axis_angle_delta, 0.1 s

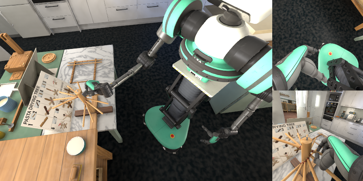R 570 -363 1037, 45 -27 -85, -13 -96 24, 0, tips 17 35 106, 19 55 109, 7 44 68, -10 41 61, -22 40 55. L -1 282 657, -5 -69 -72, -48 -62 62, 96, tips 15 12 123, 21 -106 124, 4 -106 125, -13 -107 122, -28 -104 102. Base. Camera 550 173 1718, -29 -44 -85, -81 59 -3

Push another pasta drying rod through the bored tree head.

right position: 0.2 0.0 0.0; rotation: 0.42 -0.72 0.55 0.1; thumb: 0.0 0.3 -0.2; index: 0.0 -0.3 -0.2; ring: 0.0 0.0 0.1; little: 0.0 0.0 0.0
left position: 0.0 0.0 0.0; thumb: 0.0 0.0 0.0; index: 0.0 0.0 0.0; middle: 0.0 0.0 0.0
base: 0.0 0.0 0.0
